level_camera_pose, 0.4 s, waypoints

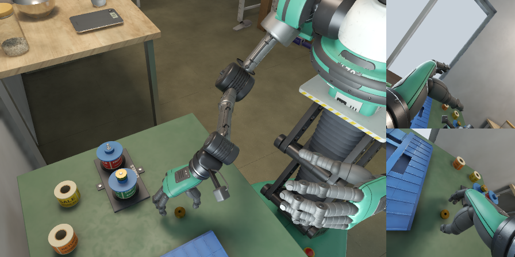R -35 708 414, 2 100 -1, -99 2 -14, 69, tips 15 5 124, 24 89 125, 6 90 125, -10 40 66, -21 39 60. L 163 372 280, -88 2 47, 45 34 82, 96, tips 15 12 123, 21 -106 124, 4 -106 125, -13 -107 122, -28 -104 102. Camera 749, 0 71 70, 100 0 0
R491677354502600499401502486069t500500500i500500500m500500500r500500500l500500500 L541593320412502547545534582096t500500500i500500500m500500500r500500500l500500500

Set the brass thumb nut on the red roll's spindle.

R491681354502600499401501486051t500509500i500492500m500490500l500500498 L541593320412502547545534583096
